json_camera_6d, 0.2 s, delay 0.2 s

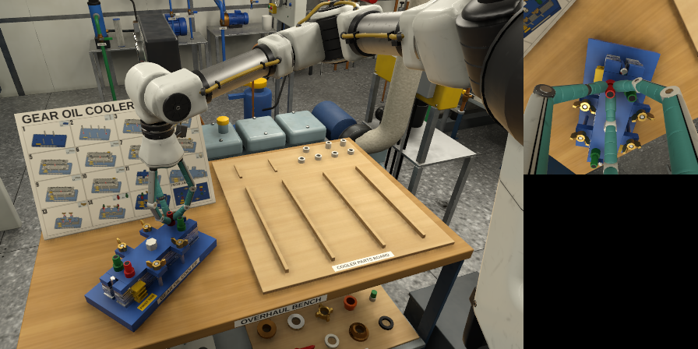R -200 91 811, -3 84 55, 66 43 -62, 8, tips 0 -11 198, 9 5 199, -9 5 199. Base. Camera 1483, 1 -83 -56
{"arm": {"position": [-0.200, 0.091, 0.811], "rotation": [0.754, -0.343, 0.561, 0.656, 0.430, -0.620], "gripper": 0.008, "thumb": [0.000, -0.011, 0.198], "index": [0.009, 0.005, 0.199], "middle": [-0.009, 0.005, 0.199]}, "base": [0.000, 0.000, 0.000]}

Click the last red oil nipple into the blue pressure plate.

{"arm": {"position": [-0.199, 0.104, 0.819], "rotation": [0.754, -0.344, 0.560, 0.657, 0.429, -0.621], "gripper": 0.000, "thumb": [0.000, -0.001, 0.195], "index": [-0.005, -0.003, 0.193], "middle": [0.005, -0.003, 0.193]}, "base": [0.000, 0.000, 0.000]}
